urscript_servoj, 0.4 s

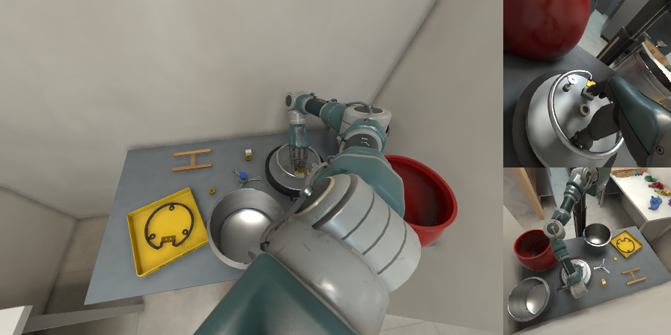R joints 20 70 -36 54 95 -109 -159, 274 -557 101, -11 4 -99, -70 71 11, 95, tips 15 -5 125, 21 104 125, 4 106 126, -12 107 121, -28 104 103. Torso joints 773. Base. Head -48 56. Camera 100 -60 732, 37 -41 -83, -74 -67 0
servoj([0.3561, 1.2225, -0.6307, 0.9387, 1.6519, -1.9060, -2.7808])
rq_move(4)
set_thumb([0.015, -0.005, 0.125])
set_index([0.021, 0.104, 0.125])
set_middle([0.004, 0.106, 0.126])
set_ring([-0.012, 0.107, 0.121])
set_little([-0.028, 0.104, 0.103])
set_torso([0.773])
set_base([0.000, 0.000, 0.0000])
set_head([-0.8382, 0.9764])

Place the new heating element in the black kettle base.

servoj([0.3686, 1.1917, -0.6399, 0.8964, 1.6249, -1.8973, -2.8042])
rq_move(0)
set_thumb([0.019, -0.032, 0.113])
set_index([0.021, 0.106, 0.124])
set_middle([0.001, 0.138, 0.112])
set_ring([-0.012, 0.108, 0.121])
set_little([-0.028, 0.105, 0.102])
set_head([-0.8371, 0.9764])
